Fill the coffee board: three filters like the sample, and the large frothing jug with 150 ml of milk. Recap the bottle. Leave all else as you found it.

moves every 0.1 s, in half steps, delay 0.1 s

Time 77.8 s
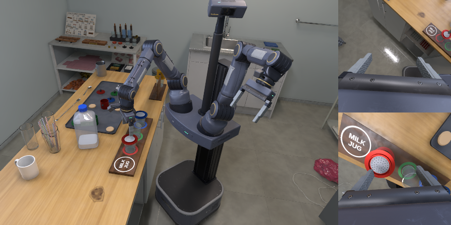C535 R457720520498600499454500589105e487623583 L583638449453583470446500584110e603608543

R444510600500494502500
R433508591500492504500
R424508582498492504500
R417508575498492504500
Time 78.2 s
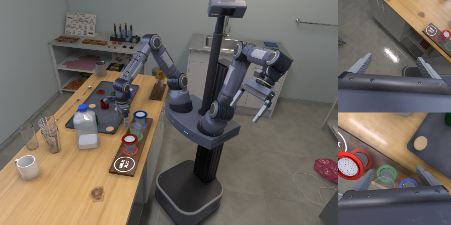C535 R445722540497600498450500586105e484621596 L583637450453583470447500584110e603608543

R409510568498494504500
R406510565498492504500
R408510564498492504500
R408508564498492504500
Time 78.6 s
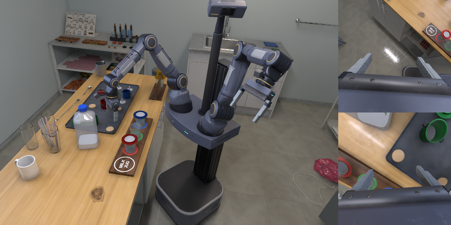C535 R427724554495600495445501583105e478623603 L583637450453583470446500584110e603608543

R408508562498494504500e459530525
R406510559499494506500e457536523
R403510555499492506500
R399510538498492504500
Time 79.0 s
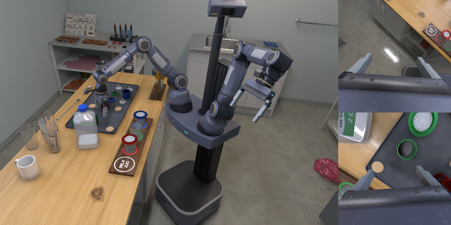C535 R407726567492600494441501581105e469630608 L583637450453583470446500584110e603607543

R393508517498494504500
R392508495498494504500
R398512480498494504500
R416532476
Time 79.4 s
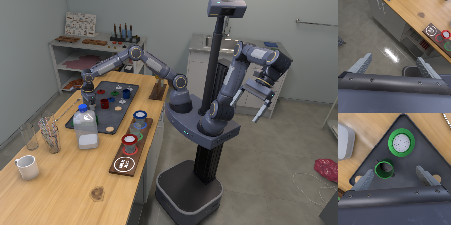C535 R385728571491599492436501577105e458644606 L583637450453583470446500584110e603608543

R438552481500498504500
R467554490
R488540497
R500520498
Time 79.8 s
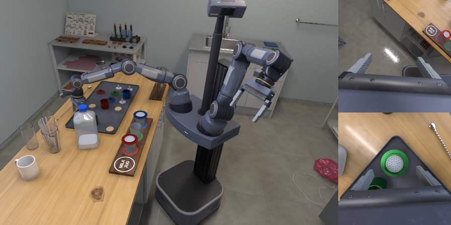C535 R371737568490599491435500576105e449663600 L583637450453583470446500584110e603608543

hold
hold
hold
hold
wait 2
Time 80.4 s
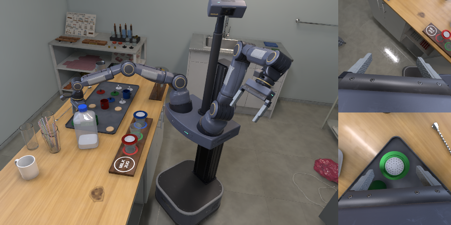C535 R371740567489599491435500576105e449664599 L583637450453583470446500584110e603608543

R504498500
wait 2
R502498500
hold
R502504500
R500516500
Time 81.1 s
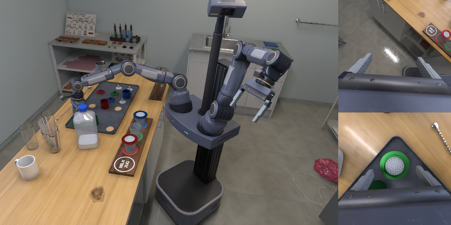C535 R371740567489599491435500576105e449664599 L583637450453583470446500584110e603608543

R500530500
R498540500
R500540500
R500532500
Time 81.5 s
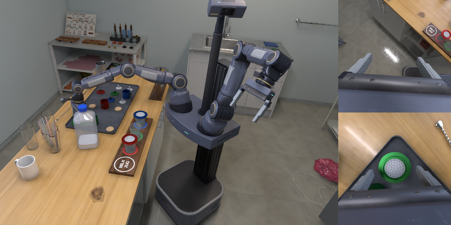C535 R371746567489599491435500576105e448667599 L583637450453583470446500584110e603608543

R500516500
R502506500
hold
hold
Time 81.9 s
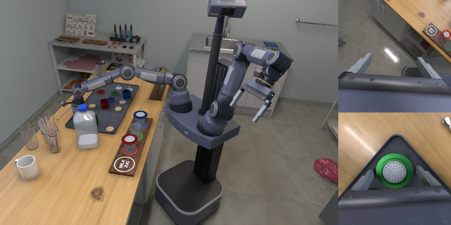C535 R371750567489599491435500576105e447670598 L583637450453583470446500584110e603608543

R502498500500500500481
hold
hold
hold
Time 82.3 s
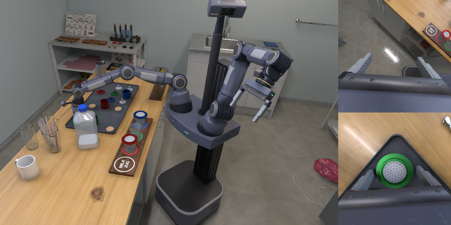C535 R371750567489599491435500576105e447670598 L583637450453583470446500584110e603608543

hold
hold
R502490500
R502474500
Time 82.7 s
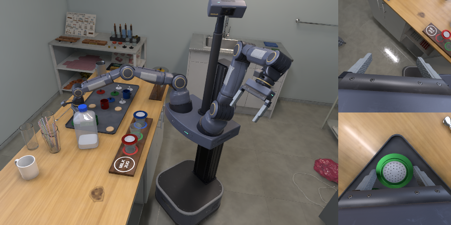C535 R371750567489599491435500576089e447670598 L583637450453583470446500584110e603608543

R502444500
R502414502
R502392502
R502384500
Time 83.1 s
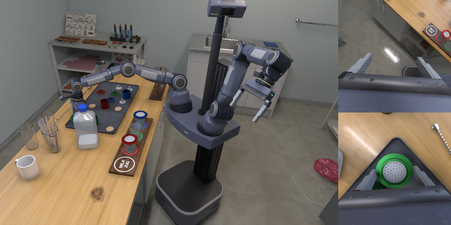C535 R370738567489599491435500576089e449665599 L583637450453583470446500584110e603608543

R508382497
R521386496
R542406489
R571432480
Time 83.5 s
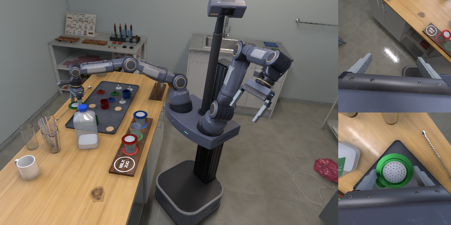C535 R373714566489599491435500576089e452657598 L583637450453583470446501584110e603608543

R592466473500498500500
R606492468
R608510469
R613516467
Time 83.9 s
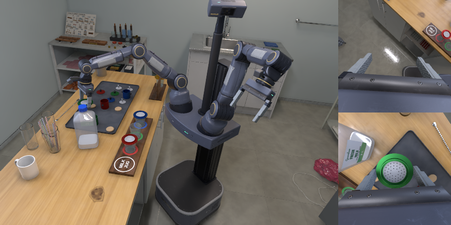C535 R392709560489599491434499575089e463637603 L583637450453583470446500584110e603608543

R613518467500498498500
R610518469
R611518467
R611516467
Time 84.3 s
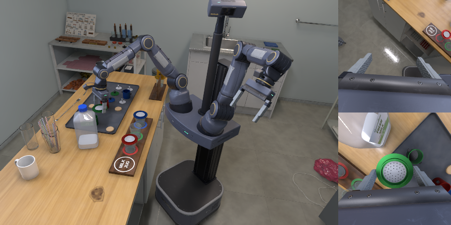C535 R414713553489599491434500575089e475625605 L583637450453583470446500584110e603608543

R613516467
R608516469500498500500
R609516467
R613518467
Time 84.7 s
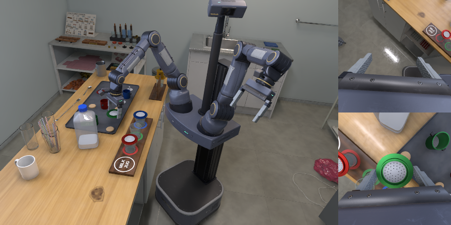C535 R437716546489599491433499574089e483619605 L583637450453583470446500584110e603608543

R610516469498498498500
R606516470
R594514473
R569510480
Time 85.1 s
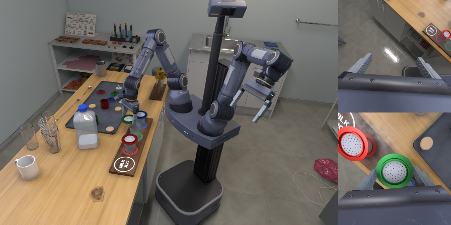C535 R459720539490599490432500574089e490616603 L583637450453583470446500584110e603608543

R542506489
hold
R504500500500498500500
R500498502
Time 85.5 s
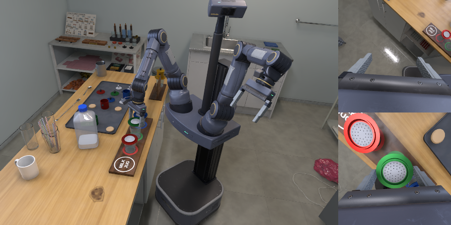C535 R466721537490599490432500574089e493615601 L583638450453583470446500584110e603608543

hold
hold
hold
R500500504
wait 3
R500512500
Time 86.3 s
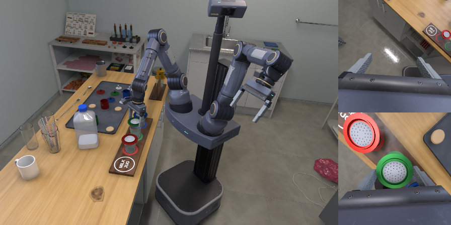C535 R466721537490599490432500573089e493615601 L583637450453583470446500584110e603608543

R500524500
R502532502
R502526502
R502522502
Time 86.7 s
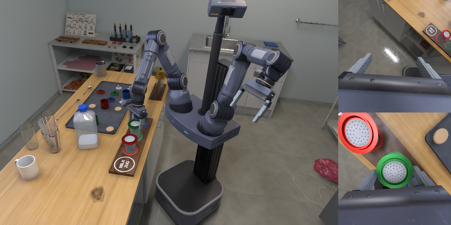C535 R466726537490599490432500573089e491616598 L583638450453583470446500584110e603608543

R502516502500502500512
R502508502
hold
hold
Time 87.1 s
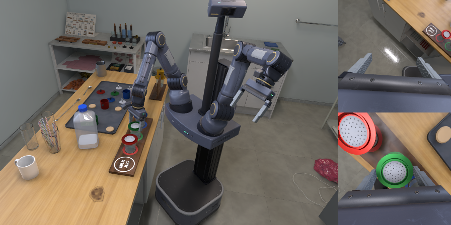C535 R466729537490599491433500574089e490617596 L583638450453583470446500584110e603608543

hold
R500500502
R500498502
R500484502
R502466502
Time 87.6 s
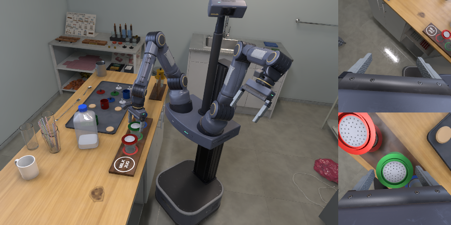C535 R466729537490599491432500574101e490617596 L583638450453583470446500584110e603608543

R502442502
R499428508500500500465
R489442525500506500500
R478472546502512498500
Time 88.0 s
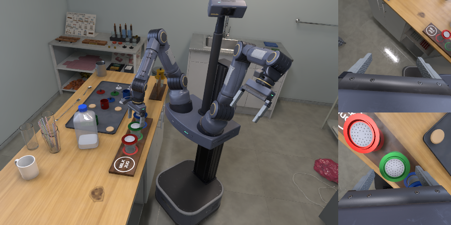C535 R466719537490599490432500574101e493614602 L583638450453583470446500584110e603608543

R466504568502518496500
R456524585502522496500
R453534593500526496500
R453534593503526494500
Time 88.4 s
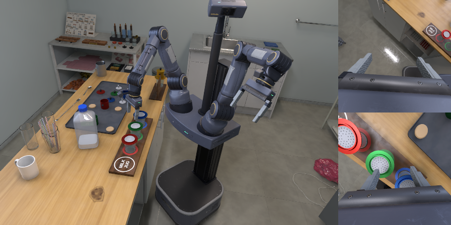C535 R459718550491599493441501581068e494613610 L583638450453583470446500584110e603608543

R453534593503526494500
R452534595502526496500
R452534595502526496500
R452534595502526496500
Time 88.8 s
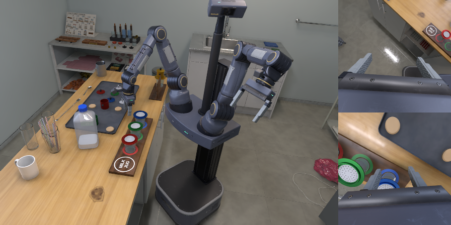C535 R449725568493600495457501591066e491614615 L583637450453583470446500584110e603608543

R452536595502526496500
R453534593502524496500
R452534595502526496500
R455532589502524496500
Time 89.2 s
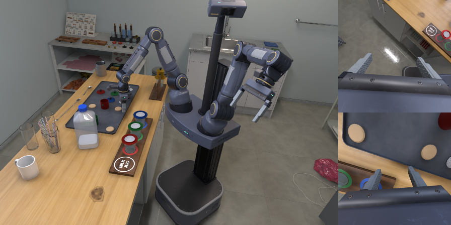C535 R439733588496600498475501597066e486617618 L583637450453583470446500584110e603608543

R455532589502524496500
R458530584500522496500
R468522563500518498500
R481514540502512498500
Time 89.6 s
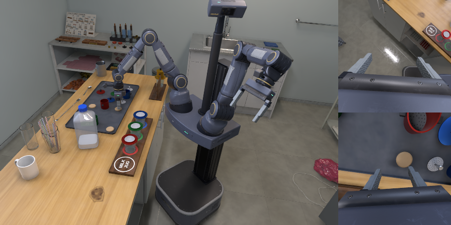C535 R430740606499600499492501600066e479622621 L583637450453583470447500584110e603608543

R492506519
hold
hold
hold
